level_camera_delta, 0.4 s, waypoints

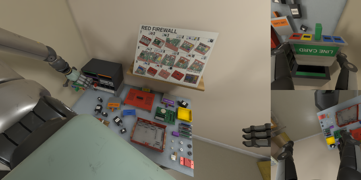R 410 323 45, 0 100 0, -83 0 56, 126, tips 0 -75 145, 23 74 147, 0 74 147, -23 74 147. L -418 547 533, 7 96 26, -97 0 26, 113, tips 0 65 146, 23 -65 147, 0 -65 147, -23 -65 147. Base. Camera 1653, 0 76 64, 100 0 0

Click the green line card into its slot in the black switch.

R500500500 L512493524500506500485t500464501i500521503m500521503r500521503 B500500500
